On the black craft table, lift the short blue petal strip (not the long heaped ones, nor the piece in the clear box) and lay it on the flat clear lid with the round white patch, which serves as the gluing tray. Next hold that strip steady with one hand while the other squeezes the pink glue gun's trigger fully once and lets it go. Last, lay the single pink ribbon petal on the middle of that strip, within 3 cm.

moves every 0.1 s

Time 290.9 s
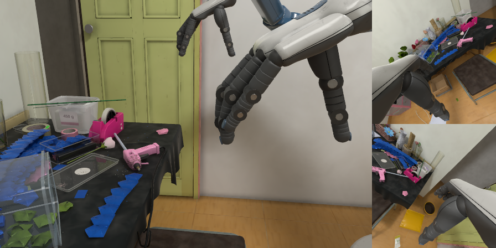C519 R516535528500600500401500513136t521485675i530648677m506649678r482650673l460647646e608522606 L535541364500600500599500486136t521515675i530352677m506351678r482350673l460353646e639531293

R501499501 L502499501
Li499500500m500502500
Li497500500m500527498r500515502l500503502
L501498500i494500500m500563479r501559491l502531509
Li493500499m502576446r502583458l509576494
Lm503552440r503568425l510585454
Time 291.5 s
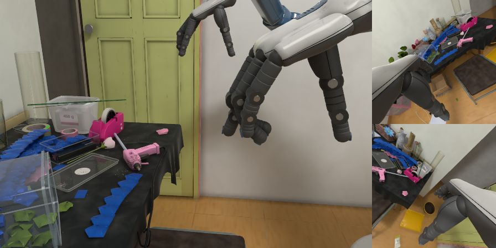C519 R516535528501600500401501513136t521485675i530648677m506649678r482650673l460647646e608521606 L535541364500600500599500486109t521516675i524353677m506418652r483414659l464394654e639531293

Lm502520459r502529437l506551436
Lm501504485r501505468l501513452
Lm501501491r501500492l500499483
Li500499500r501500497l501498492
L497501504t500497501i500502500
